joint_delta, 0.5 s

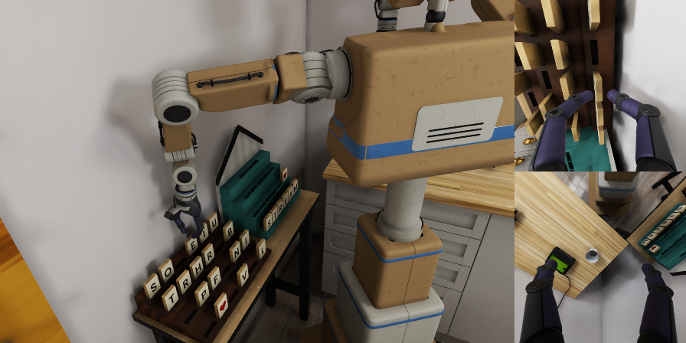R joints 126 3 -106 80 -84 38 73, 397 -101 1304, 0 0 -100, 0 100 0, 126, tips 0 -74 146, 0 74 147. L joints 51 95 -108 96 -28 -8 -39, 148 623 949, 8 11 -99, 61 78 13, 21, tips 0 19 145, 0 -19 147. Torso joints 716. Base. Camera -705 515 1646, 85 -12 -51, -18 -98 -6

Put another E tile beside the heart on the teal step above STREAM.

L490482490481519504504499t500500500i500501500
